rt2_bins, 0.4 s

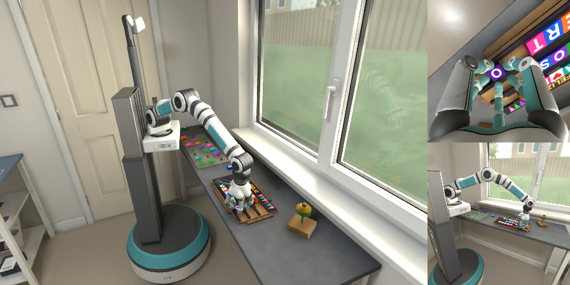R 436 -517 40, -5 16 -99, 97 26 0, 37, tips 0 -28 147, 26 -8 146, 15 21 146, -15 21 146, -26 -8 147. Base. Camera 274 -1388 776, 7 90 -42, 99 -10 -6

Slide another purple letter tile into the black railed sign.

0 117 167 129 131 129 128 193 128 128 128 128 128 128 128 128 128 128 129 128 128 128 128 128 128 128
